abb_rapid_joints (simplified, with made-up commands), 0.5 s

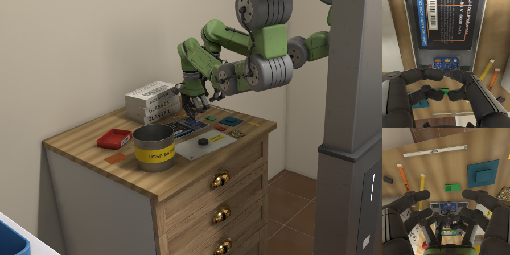R joints -17 -13 69 51 55 -130 -106, 493 -41 971, 2 14 -99, -99 14 0, 52, tips 19 -34 133, 18 34 133, -18 34 134, -18 -34 134. L joints -20 -8 63 44 43 -124 -125, 500 43 927, 1 1 -100, 99 -14 0, 0, tips 0 0 146, 18 -11 108, -18 -11 108, -18 11 108. Torso joints 807. Base. Camera -631 1231 1628, 63 -65 -41, -74 -67 -6
T_ROB_R: MoveAbsJ [-16.8,-12.9,69.0,51.1,54.5,-130.0,-106.3], v10, fine, tool0;
T_ROB_R: g_MoveTo 52.3;
T_ROB_R: Set_thumb [18.8,-33.9,133.4];
T_ROB_R: Set_index [18.4,34.4,133.5];
T_ROB_R: Set_middle [-18.4,34.4,133.6];
T_ROB_R: Set_ring [-18.4,-34.3,133.8];
T_ROB_L: MoveAbsJ [-20.4,-7.5,63.5,43.9,42.6,-123.8,-124.5], v10, fine, tool0;
T_ROB_L: g_MoveTo 0.0;
T_ROB_L: Set_thumb [0.2,0.2,146.3];
T_ROB_L: Set_index [18.4,-11.4,108.2];
T_ROB_L: Set_middle [-18.4,-11.2,108.5];
T_ROB_L: Set_ring [-18.4,11.3,108.1];
Set_torso [807.4];
Set_base [0.0,0.0,0.0];

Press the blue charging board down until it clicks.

T_ROB_R: MoveAbsJ [-16.9,-12.8,68.8,51.0,54.3,-129.9,-106.3], v10, fine, tool0;
T_ROB_R: Set_index [18.4,34.3,133.6];
T_ROB_R: Set_middle [-18.4,34.1,133.6];
T_ROB_R: Set_ring [-18.4,-34.9,133.6];
T_ROB_L: MoveAbsJ [-20.1,-7.7,63.6,44.1,42.8,-123.8,-124.7], v10, fine, tool0;
T_ROB_L: Set_thumb [0.3,0.1,146.3];
T_ROB_L: Set_index [18.4,-12.1,108.9];
T_ROB_L: Set_middle [-18.4,-11.3,108.6];
T_ROB_L: Set_ring [-18.4,11.5,107.9];
